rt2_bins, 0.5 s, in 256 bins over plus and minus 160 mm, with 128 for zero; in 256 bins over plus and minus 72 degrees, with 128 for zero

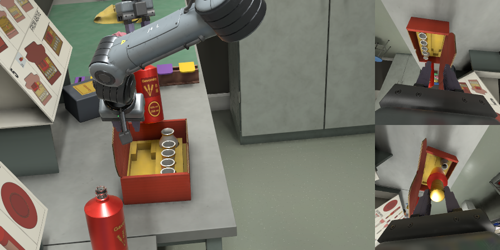R 342 -50 327, -11 32 -94, -85 -52 -8, 35. L 345 285 260, 4 -62 -78, 100 1 5, 32. Base. Camera 109 1569 954, 7 -88 -48, -100 -4 -7

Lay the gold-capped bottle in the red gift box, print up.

0 115 213 89 134 123 84 187 154 160 133 122 132 133 168 128 128 128
